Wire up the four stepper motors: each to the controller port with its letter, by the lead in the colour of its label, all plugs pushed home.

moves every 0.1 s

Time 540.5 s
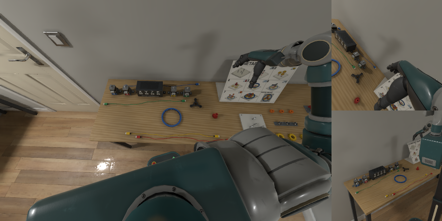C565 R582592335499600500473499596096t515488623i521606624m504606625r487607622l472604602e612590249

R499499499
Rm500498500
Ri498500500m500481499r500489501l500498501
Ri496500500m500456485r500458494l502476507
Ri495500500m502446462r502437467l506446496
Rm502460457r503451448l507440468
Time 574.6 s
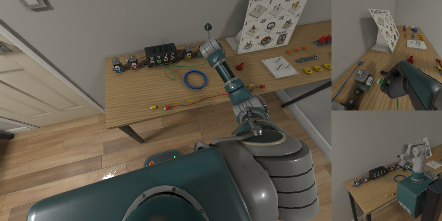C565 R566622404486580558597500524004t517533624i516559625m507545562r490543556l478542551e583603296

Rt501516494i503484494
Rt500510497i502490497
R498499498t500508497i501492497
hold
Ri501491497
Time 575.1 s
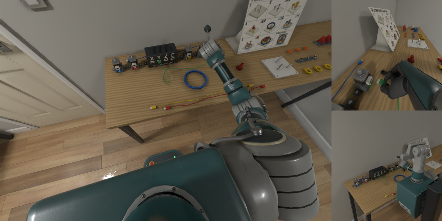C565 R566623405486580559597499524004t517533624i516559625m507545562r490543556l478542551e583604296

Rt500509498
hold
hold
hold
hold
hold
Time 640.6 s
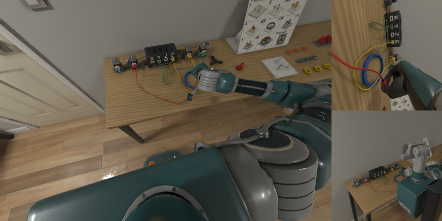C565 R549620356556574536445501583003t515535624i516560626m507545563r490542556l478542551e611568286

R468497511501480501500
R468497510501480501500
R468497509500481501500
R468496509500481500500
R467496509500480500500
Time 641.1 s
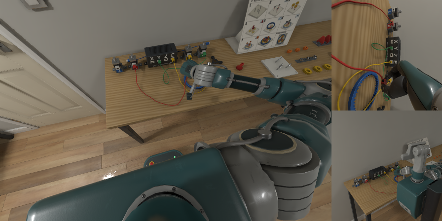C565 R532618362540574553420500560003t515535624i516560626m507545563r490542556l478542551e608571290

R468497509500480501500
R468496508500480501500
R468496508501481501500
R466495508501480501500
R466495508500480501500
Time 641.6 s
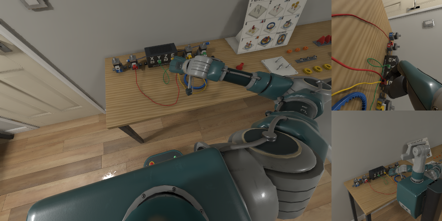C565 R513616368517574565403500525003t515535624i516560626m507545563r490542556l478542551e603574296

R465495507500480501500
R464495507500481501500
R463495508500481500500
R462495510500481500500
R460496512500480500500
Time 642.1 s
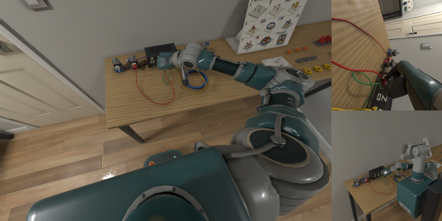C565 R494614372494574567400500491003t515535624i516560626m507545563r490542556l478542551e595575306

R461498518500483501500
R465501526501487501500
R472504528501492500500
R481505524
R489502515500499500500
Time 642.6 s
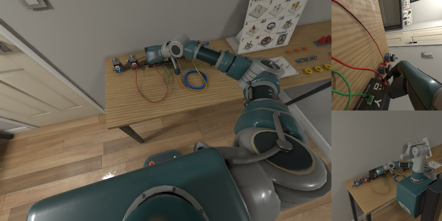C565 R479615385483574565403500475003t515535624i516560626m507545563r490542556l478542551e580576316

R495501506
hold
hold
Rt503518493r500501500
hold
hold
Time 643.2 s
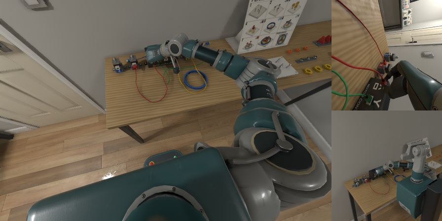C565 R479615386483574565403500475003t515535624i516560626m507545563r490543556l478542551e578576318

R500507499t503517494i503482493
R500516500500500501500
R500524501t502516495i503484494e498508498
R500525502501501502500t502515495
R499518504
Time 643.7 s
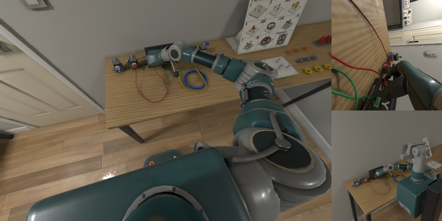C565 R479624387482574565403498475003t516534624i516560625m507545563r490543556l478542551e577579317

R498511506i502485494
R497502505
hold
R499499499500500500500
hold
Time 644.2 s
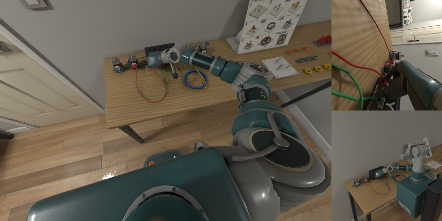C565 R478627389482573565403498475003t516534624i516559625m507545563r490543556l478542551e576581317

hold
Rt501515496
hold
hold
hold
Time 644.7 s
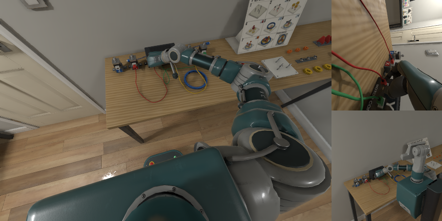C565 R478627389482574565403498475004t515534625i516559625m507545563r490543556l478542551e576581317

R499498499
R498498499
R498498500
R498499501
R498499502
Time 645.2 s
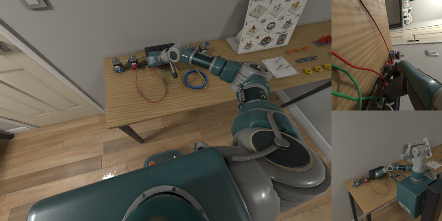C565 R478626389482574565403498475004t515534625i516559625m507545563r490543556l478542551e575581317

R498499503
R498499503
R498499503
hold
hold
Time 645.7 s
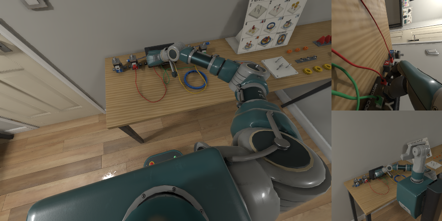C565 R477626391482574565403498475004t516534625i516559625m507545563r490543556l478542551e574581318

Ri502487495
hold
hold
R498500502501500497500t501520493i503483494
R498500504502500494500t501520492i503482493
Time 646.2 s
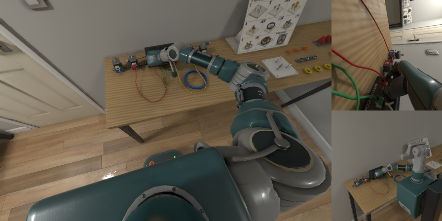C565 R477626391482574565403499475003t516534625i516559625m507545563r490543556l478542551e573581319

R497500506
R498500507
R498500508
R498499509
R498500508
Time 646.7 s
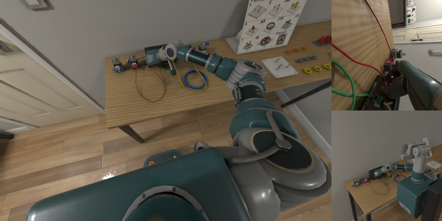C565 R476626393485574566403503475003t518534624i516559625m507545563r490543556l478542551e571580321

R498499508t498519493
R498500509
hold
R499500503t499520493i503482493
R500500499
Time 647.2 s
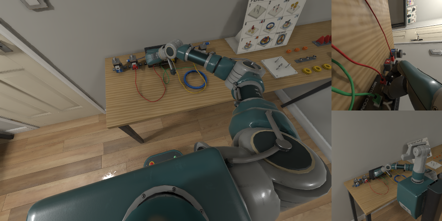C565 R476626394485574566403503475003t518534624i516559625m507545563r490543556l478542551e570580321

R500500498
hold
hold
R500499499t500516495i503486495
R500499498500500499500t500505499i501495499
R500499497t500499500i500501500
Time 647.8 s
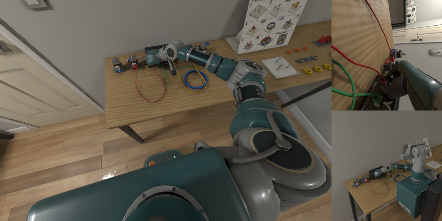C565 R477626393485574566403503475004t518534624i516559625m507545563r490543556l478542551e571580320

R500499497t500499500
R500498497t500498500i499501500
R500495496t500498500i499502500
R500489496t500495500i500505500m500500502r500499501l500499501
R500481494t499496500i500505500m500501504r500500503
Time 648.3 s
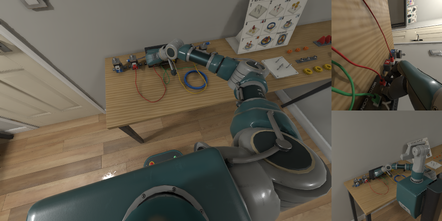C565 R477624392486574566403504475010t517530625i515563625m507545563r490543556l478542551e573579319

R501468489t498497500m500499505r500499504l501498505e511485500
R503457483500500500500m499498507r500497505l501499503e515480499
R504450479r500498506l501499506e517478498
R503451479m500501503r500499505
R502460483m500500502l500499504
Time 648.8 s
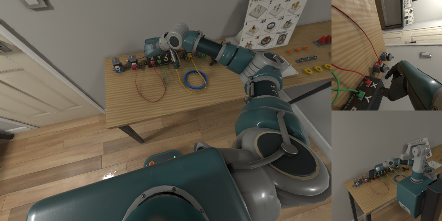C565 R479604384486573566403504475014t516527625i515567625m506544571r490540564l479540558e579570319

R501471488m500500502
R501485493r500500501
Rm500500502
hold
hold
hold
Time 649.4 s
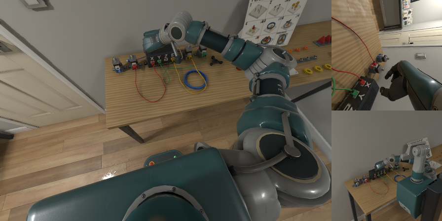C565 R480596381486574566403504475014t516527625i515567625m506544574r490540566l479539560e581567319

hold
R498500499
hold
hold
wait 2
B503507500
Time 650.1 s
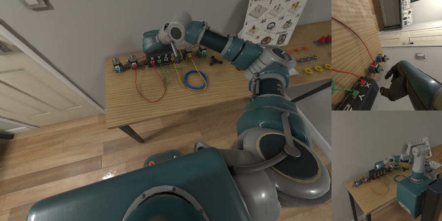C565 R479596381486574566403504475014t516527625i515567625m506544574r490540566l479539560e581567319

B509518499
R498500498500500500500 B516532498
R495500499 B522543497
B526552497
B528557497
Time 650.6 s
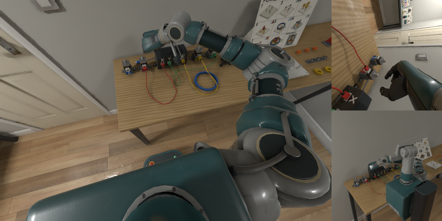C565 R479597381486574566403504475014t516527625i515567625m506544574r490540566l479539560e579567319

B529559497
B528557496
B526552496
B522543497
B516532498
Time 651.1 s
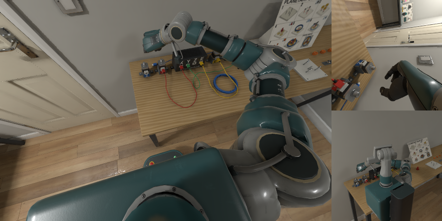C565 R480597381486574566403504475014t516527625i515567625m506544574r490540566l479539560e584567318

B510520499
hold
hold
hold
R499500499
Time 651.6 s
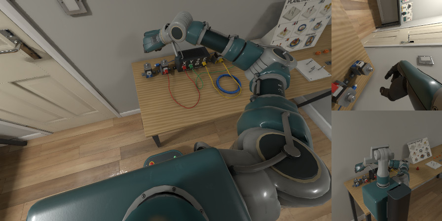C565 R480596381486574566403503475014t516527625i515567625m506544574r490540566l479539560e581567319

hold
hold
hold
hold
R501499502498502499500
